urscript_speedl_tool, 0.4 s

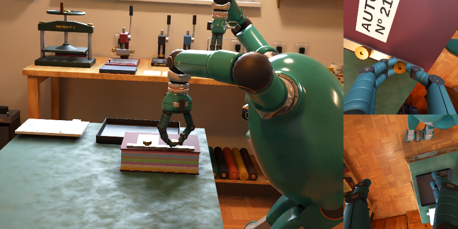R 190 257 1931, 0 100 0, -22 0 -98, 126, tips 0 -75 146, 12 74 147, -12 74 147. L 32 440 1395, -1 100 0, 94 1 34, 15, tips 0 16 144, 12 -15 146, -12 -16 146. Base. Camera 538, 1 25 97, 100 -5 0

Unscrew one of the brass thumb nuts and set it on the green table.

speedl(in_tool([0.000, 0.000, 0.000, 0.00, 0.00, 0.00]), a=5) # right
rq_move(0) # right
set_thumb([0.000, 0.000, 0.000]) # right
set_index([0.000, 0.000, 0.000]) # right
set_middle([0.000, 0.000, 0.000]) # right
speedl(in_tool([0.003, -0.001, -0.001, 0.00, 0.00, -2.03]), a=5) # left
rq_move(255) # left
set_thumb([0.000, 0.000, 0.000]) # left
set_index([0.000, 0.000, 0.000]) # left
set_middle([0.000, 0.000, 0.000]) # left
set_base([0.000, 0.000, 0.000])
